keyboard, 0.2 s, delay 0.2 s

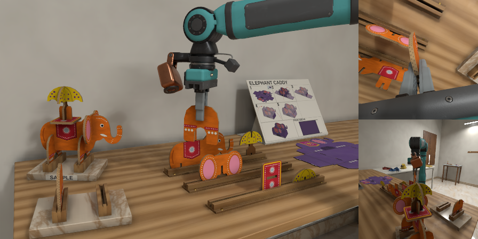R 60 142 755, 0 100 0, -43 1 -90, 6. Camera 348, 0 20 98, 100 -2 0

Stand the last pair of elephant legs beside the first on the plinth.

> a38 f4 s21 e8 x6
